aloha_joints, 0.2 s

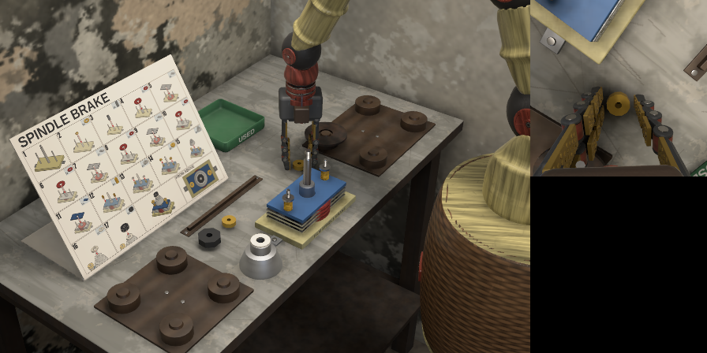R joints 30 23 40 90 0 28 -135, 495 -272 23, 0 0 -100, 97 26 0, 40. Torso joints 263. Base. Camera 223 1225 1072, 19 -79 -58, -97 -22 -1
[0.529, 0.394, 0.690, 1.569, -0.006, 0.482, -2.357, 0.30, 0.263, 0.000, 0.000, 0.000]

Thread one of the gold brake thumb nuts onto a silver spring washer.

[0.530, 0.396, 0.688, 1.567, -0.005, 0.486, -2.358, 0.13, 0.263, 0.000, 0.000, 0.000]
